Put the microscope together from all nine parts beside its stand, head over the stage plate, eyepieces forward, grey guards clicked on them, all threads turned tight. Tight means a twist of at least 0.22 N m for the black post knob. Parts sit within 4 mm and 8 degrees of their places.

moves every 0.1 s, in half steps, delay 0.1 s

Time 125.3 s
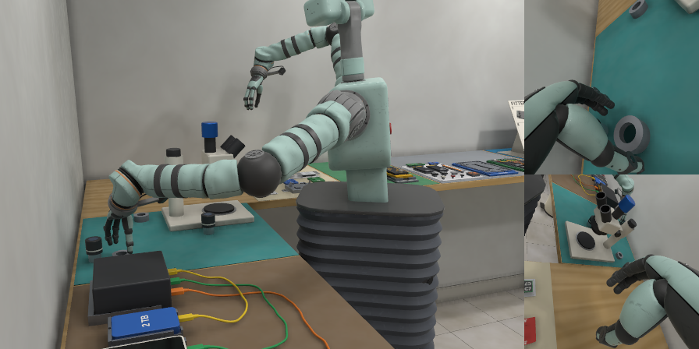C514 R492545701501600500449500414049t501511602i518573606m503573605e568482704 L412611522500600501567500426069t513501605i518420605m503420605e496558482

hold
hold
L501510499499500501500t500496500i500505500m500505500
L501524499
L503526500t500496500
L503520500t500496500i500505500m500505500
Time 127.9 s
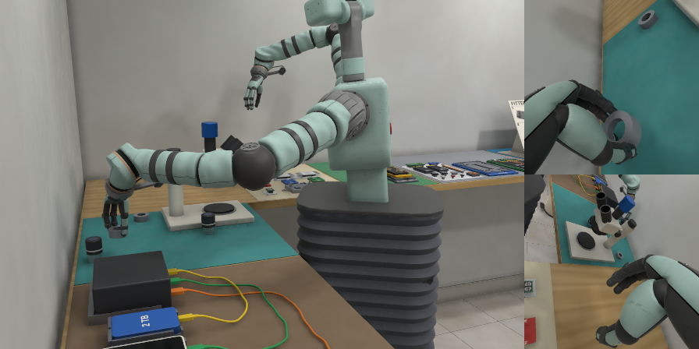C514 R492545701500600500449500414049t501511602i518573606m503573605e568482704 L409601528500600500567500426037t513487604i517437605m503438605e491555485

L441488465
L460498452
L481504463
L493504479
L499502490499500501500
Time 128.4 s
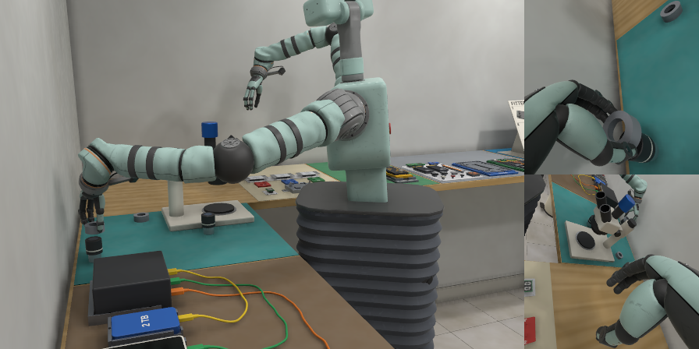C514 R492545701501600500449500414049t500511602i518573606m503573605e569482704 L396599524500600500567500426037t513487604i517437605m503438605e482555495

hold
hold
hold
hold
L503506497501500499500t502463487i500526492m501513496
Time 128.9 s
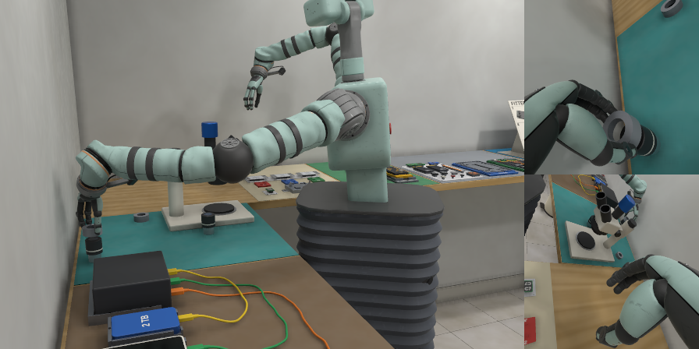C514 R492545701501600500449500414049t501511602i518573606m503573605e569482704 L396600523500600500567500426037t513487604i517437605m503438605e482555496

L503514497503500497500t503460485i500528490m501514495
L501514499m501515495
L503514500
L503516500t505459484
L503516500t506459484
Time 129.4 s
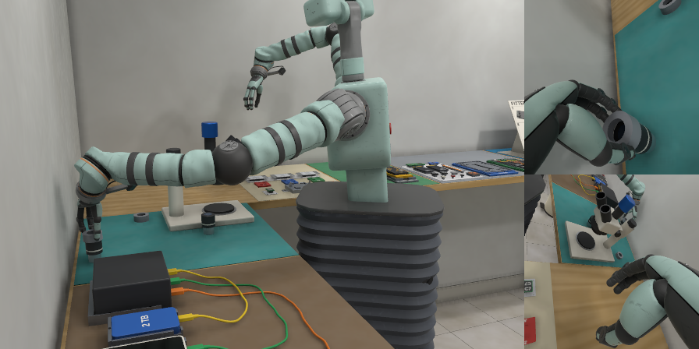C514 R492545701501600500449500414049t501511602i518573606m503573605e569482704 L396604523501600501567500426036t511487604i522439605m504438605e481556497

L503518500
L501526499
L501526499t509459484
L500522497t507459484i494524491
L500512497
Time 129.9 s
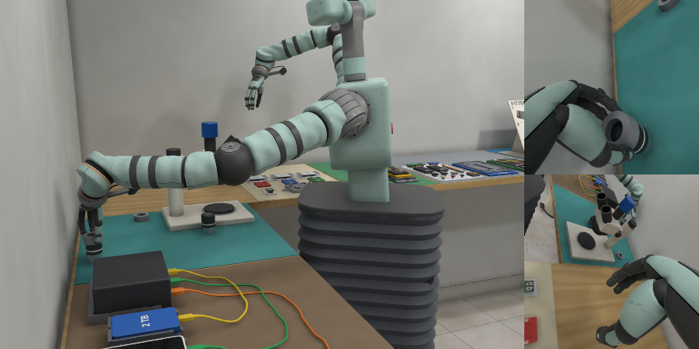C514 R493545702500600500449500414049t500511602i518573606m503573605e568482704 L396605523500600501567501426036t509487604i523440605m503438605e481558499

L502498496
L502488496
L502476496
L503466497t505461487i500525492m502513496
L506468500t503469491i501520494m502511497
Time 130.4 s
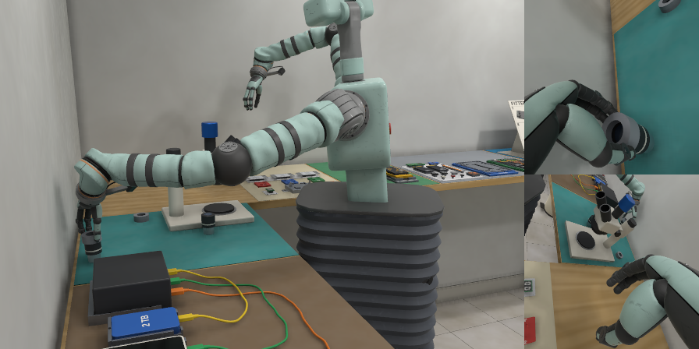C514 R491545701501600500449500414049t501511602i518573606m503573605e568482704 L395603523501600501567500426037t511488604i516439605m502438605e481556497

L507480502t502470492i501519495m502510497
hold
hold
L500498500
hold
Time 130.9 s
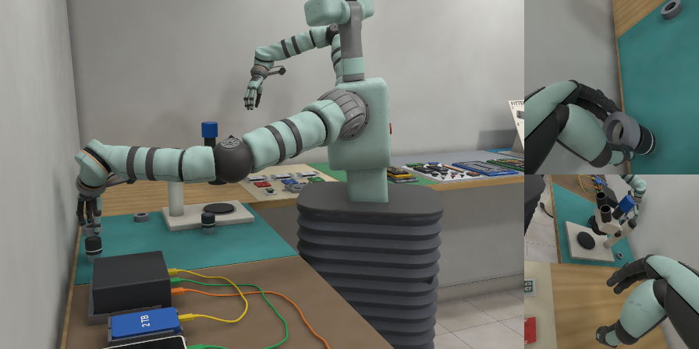C514 R492545701500600500449500414049t501511602i518573606m503573605e569482704 L396599523501600501567500426037t510488604i520439605m503438605e482555496

L501504501497500503500
L503514503494500506500
L503516503496500504500
L501512501
L501512501
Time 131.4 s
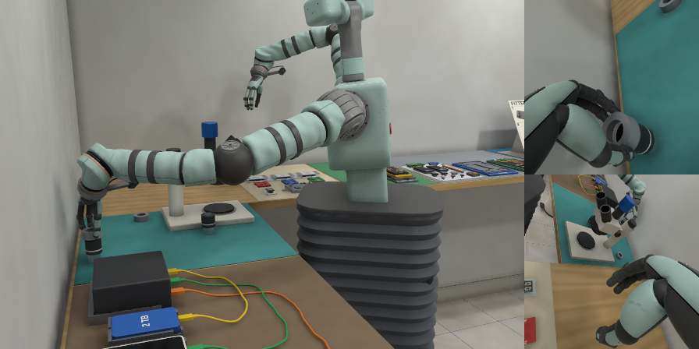C514 R492545701500600500449500414049t501511602i518573606m503573605e569482704 L396602523499600498567500426037t510488604i520439605m503438605e482556496

L503510500
L503506500
hold
Lt504468491i497520494m500512496
Lt505466490i497521493
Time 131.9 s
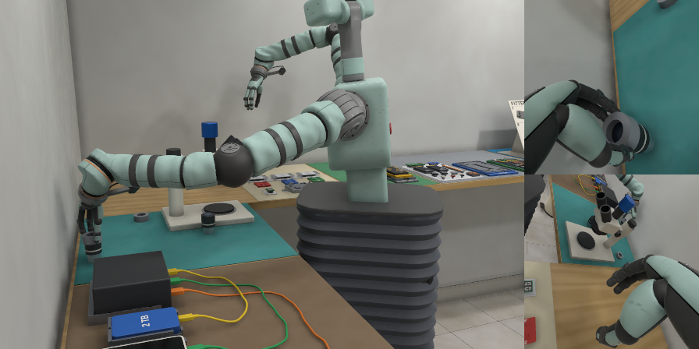C514 R492545701500600500449500414049t500511602i518573606m503573605e569482704 L396605523499600498567500426037t510488604i520439605m503438605e482557497

Lt503474494i498516496m501510497
L501498499t501491499i500506499m501503499
Lt500501500i501500500m501499500
Lt500501500i500499500m500498500
Lt500501500i500498500m500498500
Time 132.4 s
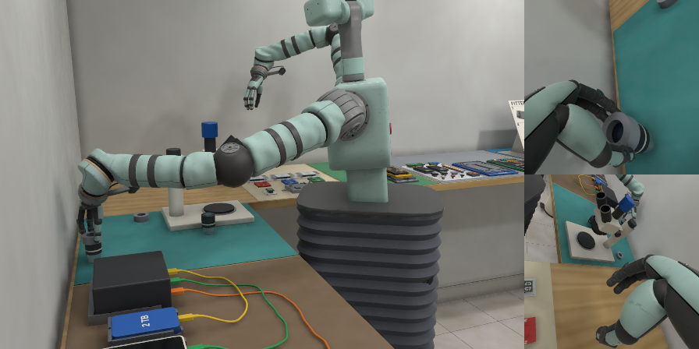C514 R492545701501600500449500414049t501511602i518573606m503573605e569482704 L395605523499600498567500426039t510489604i520438605m503437605e482557497

Lt500501500i500497500m500497500
Lt501504500i500494500m500495500
Lt502508500i499489500m500491500
Lt502505500i498491500
Lt502502500i498495500
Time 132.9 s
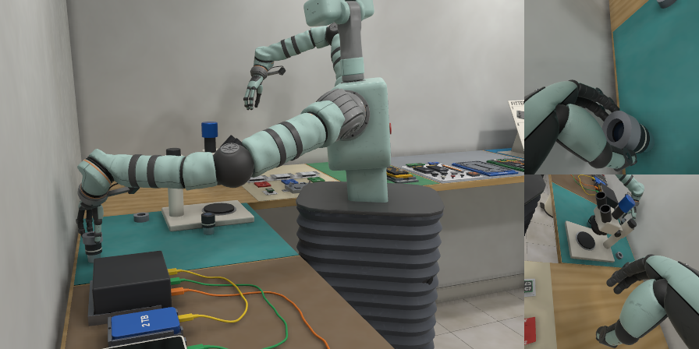C514 R492545701501600500449500414049t501511602i518573606m503573605e569482704 L395605523499600498567500426049t510494604i520432605m503431605e482557497

hold
Li499500500
L503494500t501499500
L503486497
L503478497501500499500
L503476497
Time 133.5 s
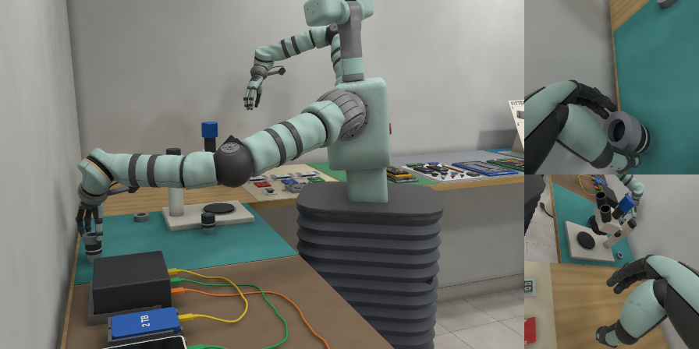C514 R492545701501600500449500414049t501511602i518573606m503573605e569482704 L395604523499600498567499426056t512495604i518427605m503426605e482557497

L503478497501500499500
L504484499
hold
hold
hold
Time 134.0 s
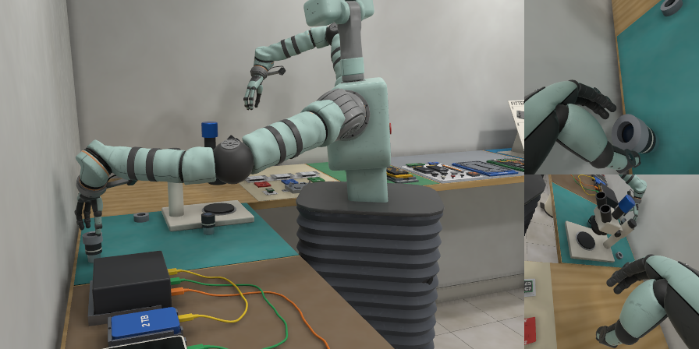C514 R492545701501600500449500414049t501511602i518573606m503573605e569482704 L396600522500600499567500426056t513495604i518427605m503426605e482555496

Lt500493500i500506500m501506500
Lt500488500i500511500m501511500
Lt500487500i500512500m500512500
Lt500489500i500512500m500512500
Lt500497500i500503500m500501500
Lt501484497i500511498m500505499
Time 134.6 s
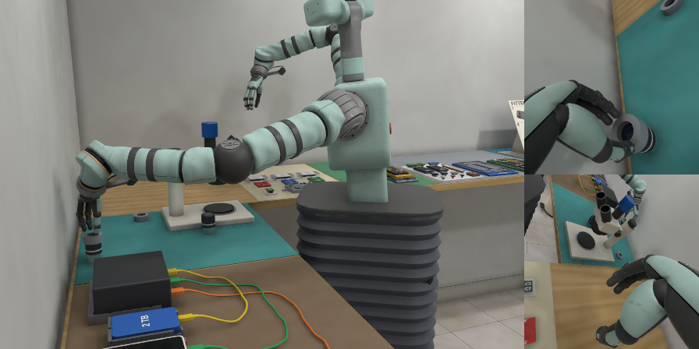C514 R492545701501600500449500414049t501511602i518573606m503573605e569482704 L396600522500600499567500426030t513482604i518440605m503440605e482555496

Lt500499500i500502500m500503500
Lm500501500
Lt501489497i499509498m500506499
Lt500501501i500499500m500501500
Lt501492498i500505498m500504499
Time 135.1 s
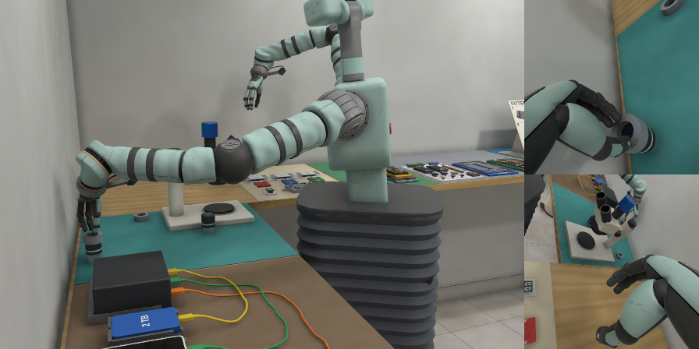C514 R492545701501600500449500414049t501511602i518573606m503573605e569482704 L396600522500600499567500426016t513474603i517448604m504444605e482555496

L503496500500498500500t499507502i501494502m500498501
Li500496501
hold
L501500499
L501506499
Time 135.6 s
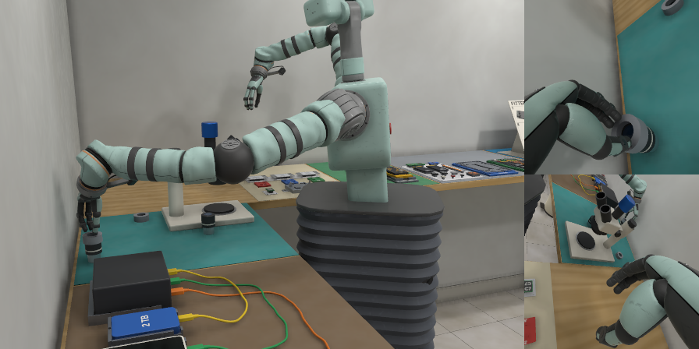C514 R492545701501600500449500414049t501511602i518573606m503573605e569482704 L396600522500600499568499426022t512478605i518443605m503443605e482555496

L503510500
L503512500
L503516500500502500500
L503522500t501500500
L501524499
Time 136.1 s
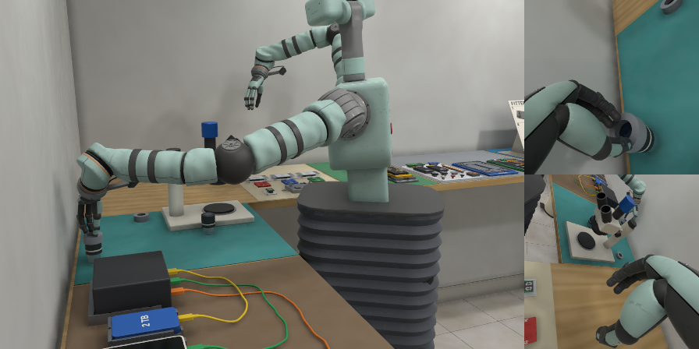C514 R493545701500600500449500414049t501511602i518573606m503573605e568482704 L396601522499600500567500426023t512479605i517443605m503443605e482556497

L501524499
L501518499
L501508499t502499500i501498501
L501500499
L503492500
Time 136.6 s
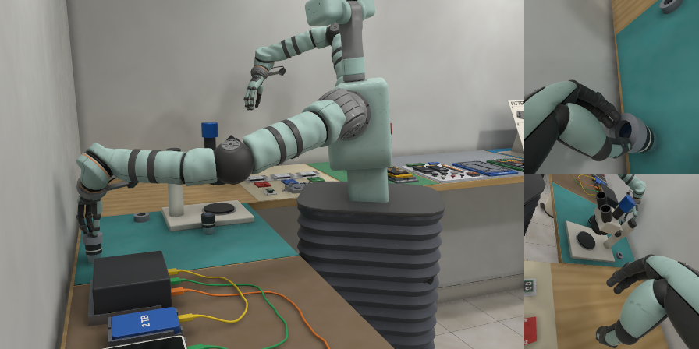C514 R492545701501600500449500414049t500511602i518573606m503573605e568482704 L396601522500600499567500426023t512479604i518444605m504443605e481556497

L504488499t502499500e502488496
L504488499t501499500
Lt499500500i500501500
Lt499500500
hold
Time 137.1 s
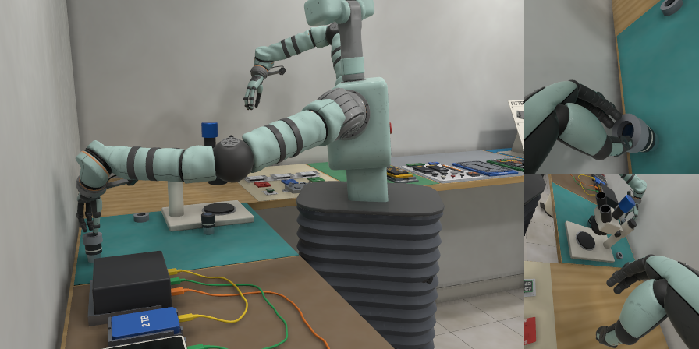C514 R492545701500600500449500414049t501511602i518573606m503573605e569481704 L396600522500600499567500426023t513478605i518443606m504443605e482554496

Lt500505500i500495500m500495500
Lt500511500i500489500m500489500
Lt500516500i500484500m500485500
Lt500515500i499486500m500486500
hold
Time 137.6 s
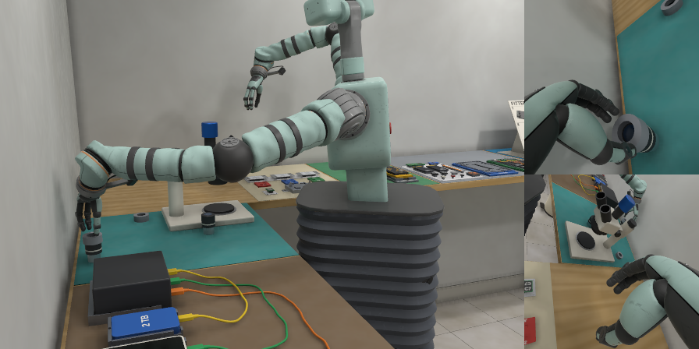C514 R492545701501600500449500414049t500511602i518573606m503573605e569481704 L396600522500600499567500426046t513489605i518431606m503431606e482554496

hold
hold
hold
L503502500
L503512500
L503518500
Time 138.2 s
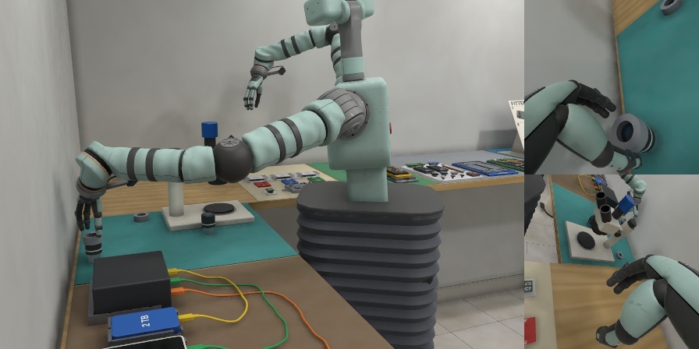C514 R492545701501600500449500414049t501511602i518573606m503573605e569481704 L396601522500600499567500426060t513497605i517425606m503425606e482554496

L503520500
L503514500
L503504500
hold
hold
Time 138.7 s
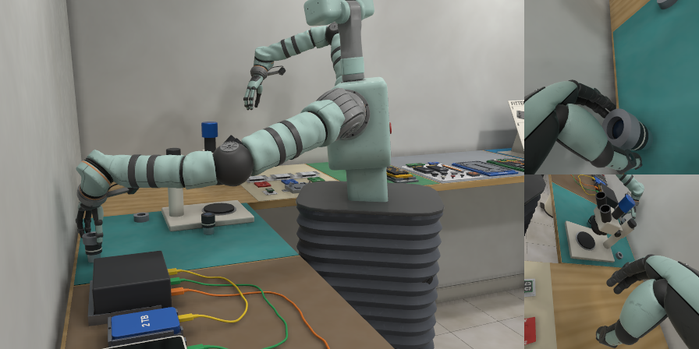C514 R492545701501600500449500414049t501511602i518573606m503573605e569481704 L396605522500600499567500426060t513497605i517425606m503425606e482557497

L503488500t500495500i500502500m500505500
L503484500
L503494500m500505500
L503506500t500496500i500502500m500505500
L503506500t500496500m500505500
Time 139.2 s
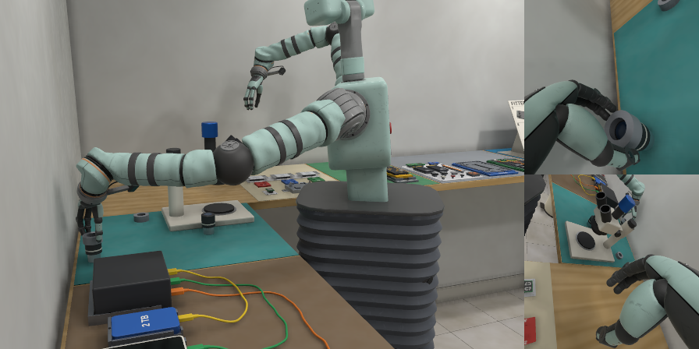C514 R492545701501600500449500414049t501511602i518573606m503573605e569481704 L396604522500600499567500426052t513493605i517427606m503430606e482556497

Lt500496500m500505500
Lt500496500i500502500m500506500
Lt500496500m500506500
Lt500496500m500501500
L501498499t500501500i501503500
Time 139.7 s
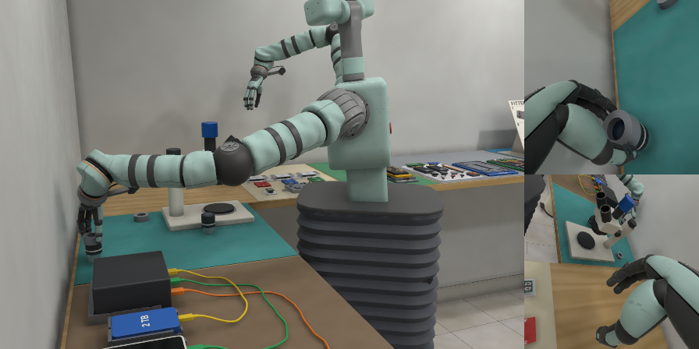C514 R492545701501600500449500414049t501511602i518573606m503573605e569481704 L396605522500600499567500426044t513489605i517429606m503436606e482557497

hold
hold
Li500504500
Li500505500
Li500506500
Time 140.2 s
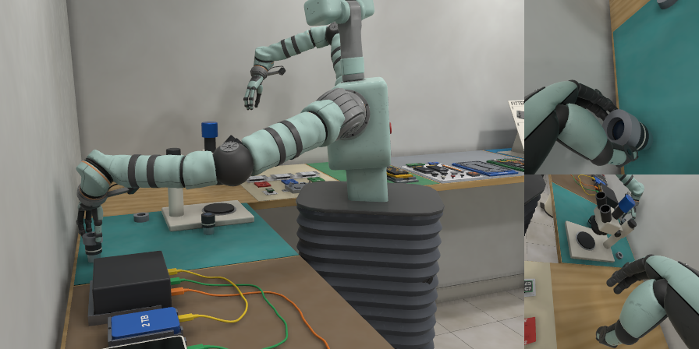C514 R492545701501600500449500414049t500511602i518573606m503573605e569481704 L396605522500600499567500426043t513490605i518433606m503435606e482557497

Li500507500
Lt500492499i499505499m500503499
L503492500t501478496i499512497m500507498
L503480500t503467491i499519494m500511497
L503472500t503467491i499521494
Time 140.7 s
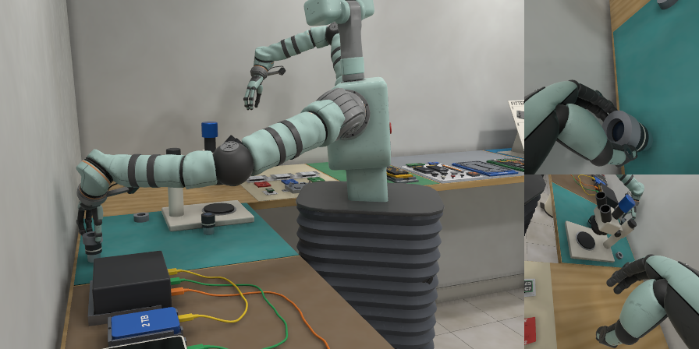C514 R492545701501600500449500414049t501511602i518573606m503573605e569481704 L396604522500600499567499426039t513488604i518437606m503437605e482556497

L503474500t503467490i499522493m501513496
L503478500
L503486500t503467490
L503492500
hold
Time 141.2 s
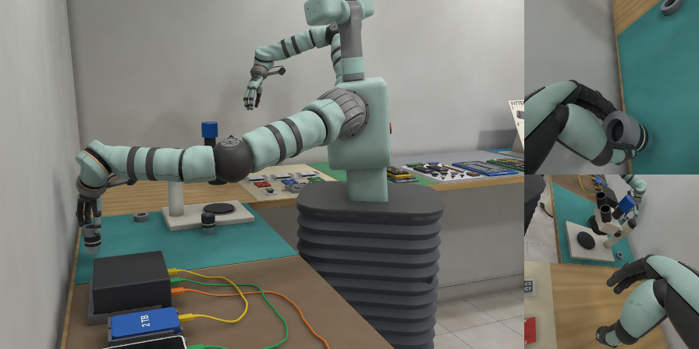C514 R492545701501600500449500414049t501511602i518573606m503573605e569481704 L396600522500600499567500426037t513488604i517438605m504437605e482554496

hold
L518484513500504503500
L536472529498512507500
L556462544497518508500
L569454555496522510500
L576450563496526510500
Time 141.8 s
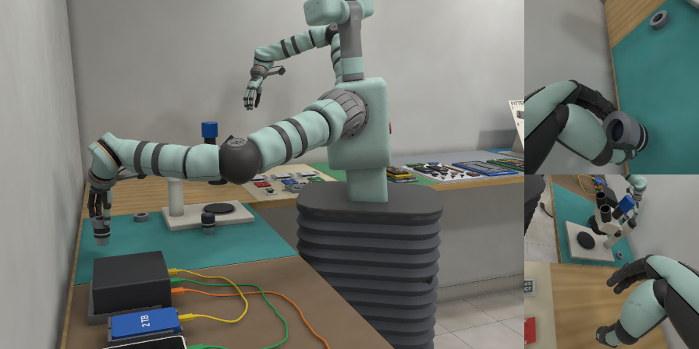C514 R492545701501600500449500414049t500511602i518573606m503573605e569481704 L402595528495600498561501421037t513488605i517438605m504437605e487553489

L578448564496526510500
L578448564496526510500
L578450564493528510500
L575448564493528510500
L575448564493526510500
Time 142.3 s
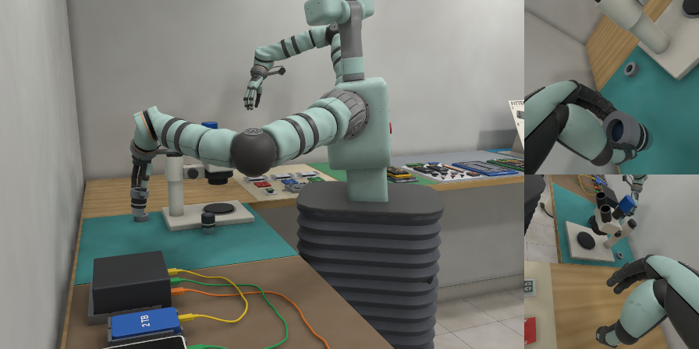C514 R492545701501600500449500414049t501511602i518573606m503573605e568481704 L422582545484599494540501408037t513488605i517438605m504438605e493547481

L578448564491526508500
L578448564491526508500
L578448564491526508500
L576448563490526510500
L576448563490526510500
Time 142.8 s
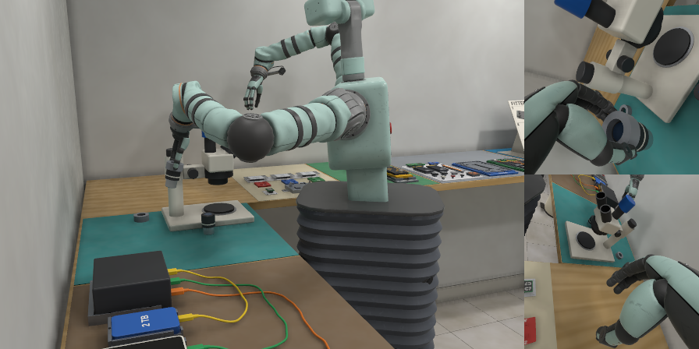C514 R492545701501600500449500414049t500511602i518573606m503573605e568481704 L442568563473596491517495402037t513488605i517438605m504438605e491540482

L578448564488524508500
L578448564488524508500
L576448563487524510500
L576448563486524508500
L576448563487524507500
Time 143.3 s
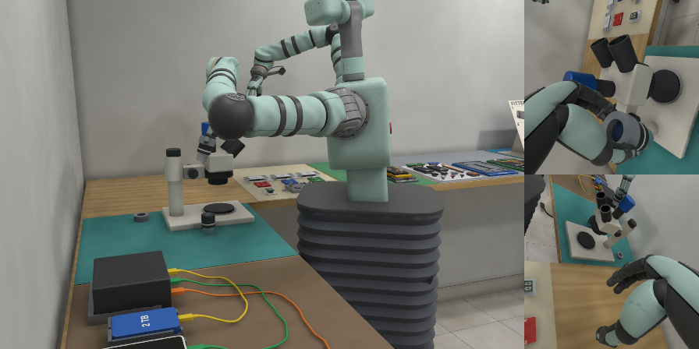C514 R492545701501600500449500414049t501511602i518573606m503573605e568481704 L463555580461591487495484401037t513488605i517438605m504438605e481530493

L576448563486524508500
L576450563486524508500
L576450563484524507500
L576450563484522507500
L575452561484522507500
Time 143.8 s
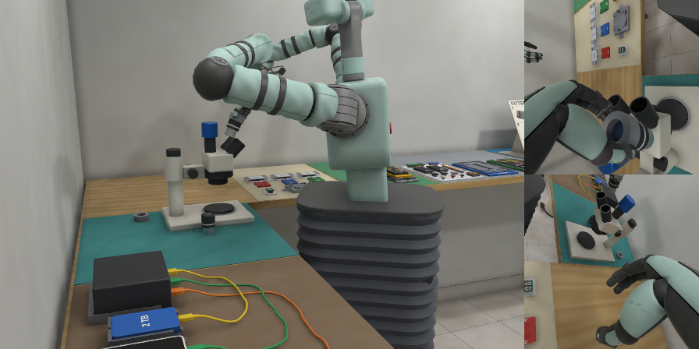C514 R492545701501600500449500414049t501511602i518573606m503573605e568481704 L483542598451586484475468408037t513488605i517438605m504438605e472511518

L573454563483524508500e513438606
L571458565481524509500
L566466567479526509500
L552484566476528509500
L532508560474528508500
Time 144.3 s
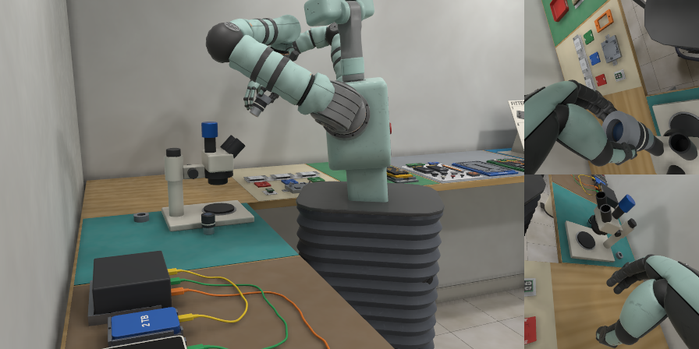C514 R492545702501600500449500414049t500511602i518573606m503573605e568481704 L502530617440578480460449424037t513488605i517438605m504438605e478492549

L493538537480520508500
L459560509489512505500e473556518
L442564489496506501500e459570492
L442558480
L458544482500502500500
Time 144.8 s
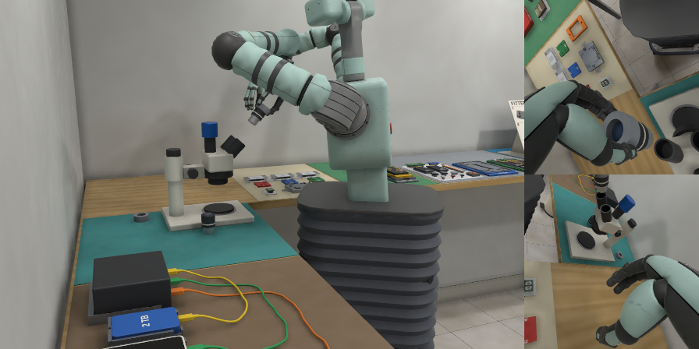C514 R492545702501600500449500414049t501511602i518573606m503573605e568481704 L498541625433571478452436441037t513488605i517438605m504438605e477500561

L475528488
L489514494
L496504496
hold
hold
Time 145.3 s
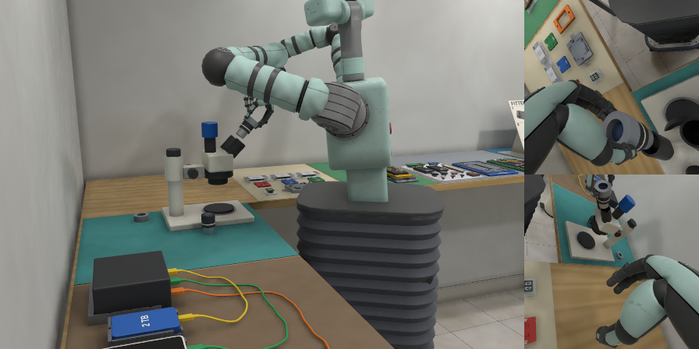C514 R492545702500600500449500414049t501511602i518573606m503573605e569481704 L490549623433571478451436441037t513488605i517438605m504438605e472507557

hold
hold
hold
Lt502466489i500521494m500512496
L503498497
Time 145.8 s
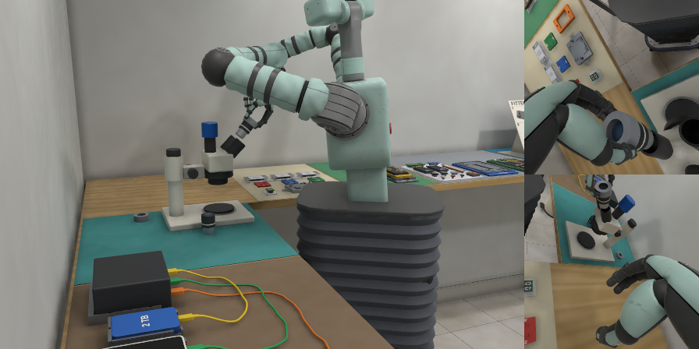C514 R492545702501600500449500414049t501511602i518573606m503573605e569481704 L490549622433571479451436441037t513488605i517438605m504438605e472508557

hold
hold
hold
L499500493501502507500
L496506490501504510500
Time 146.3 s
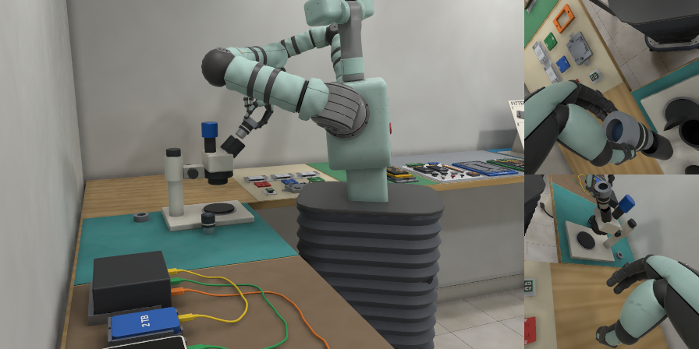C514 R492545702501600500449500414049t501511602i518573606m503573605e568481704 L490550622432570479451435441037t512487604i518438605m503437605e472508557

L495508491500502508500
L493508493500502506500
L492508494
L492508494
L490508493
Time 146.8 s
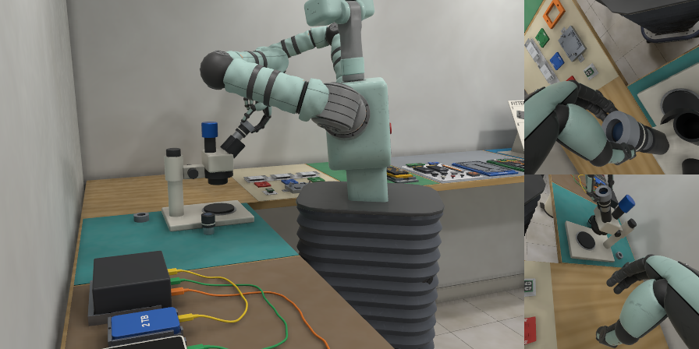C514 R492545702500600500449500414049t501511602i518573606m503573605e568481704 L487553621428567480454433442037t512487604i518438605m503437605e471509555

L490510493
L489510494
L489508494t504467489
L496504496
hold
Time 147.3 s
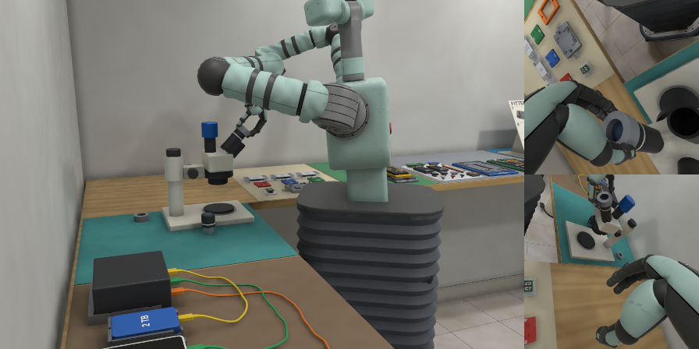C514 R492545702500600500449500414049t501511602i518573606m503573605e569481704 L484556620428567480454433442037t512487604i518438605m503437605e470513553

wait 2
Lt503474494i499516497m500509498
Lt501491499i500505499m500503499
Lt500501500i500499500m500499500
L500498497501498501500t500501500i500499500m500499500
Lt500501500i500498500m500498500
L503496497500500500500t500502500i500498500m500498500
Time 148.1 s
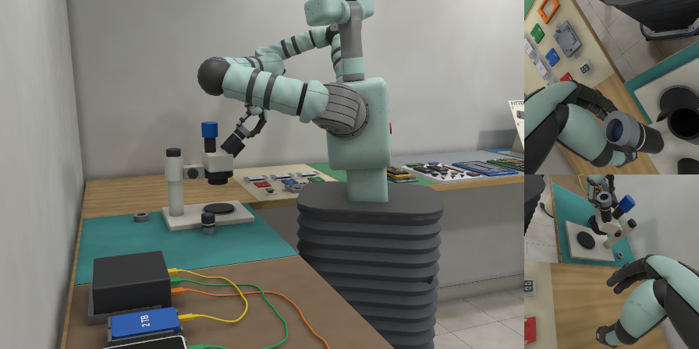C514 R492545702501600500449500414049t501511602i518573606m503573605e568481704 L484556620428566480454433442042t512490604i518436605m503436605e470513553

L516484499t500505500i500495500m500494500
L525472506501500499500t501509500i500490500m500490500
L512460519507494496500t501512500i500486500m500486500e507486513
L488454531514488492500t501508500
L448466536520484486500
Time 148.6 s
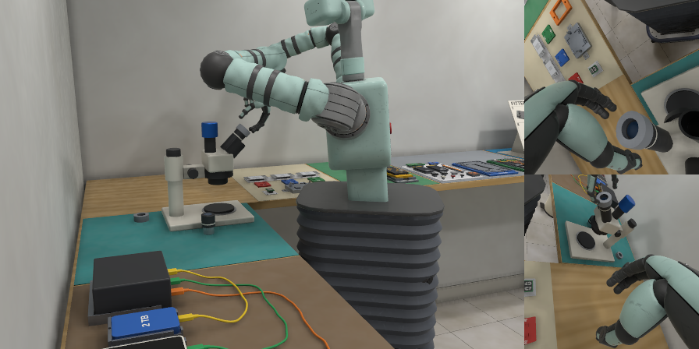C514 R492545702500600500449500414049t501511602i518573606m503573605e569481704 L487549623430569480454436438063t513499605i518423606m503424605e471509556

L413484533526480484500t500501500
L399492530526478484500
L396492530523478484500e489554497
L398492526524474482500
L396492516524472482500
